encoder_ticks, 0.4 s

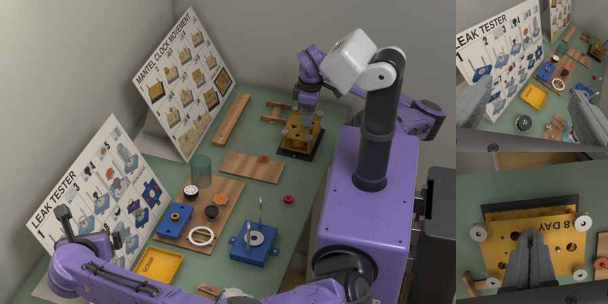R joints 128 133 63 114 23 128 121, 251 -585 83, 0 1 -100, 2 100 1, 6. L joints 146 50 29 91 22 -66 124, 563 193 343, 19 -85 -50, -94 -31 16, 94. Torso joints 786. Base. Camera 51 1129 1461, 19 -73 -66, -97 -24 0
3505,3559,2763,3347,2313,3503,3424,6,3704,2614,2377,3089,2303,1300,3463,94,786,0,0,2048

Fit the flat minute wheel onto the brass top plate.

3506,3559,2761,3347,2312,3501,3425,16,3704,2614,2377,3089,2303,1300,3463,94,786,0,0,2048
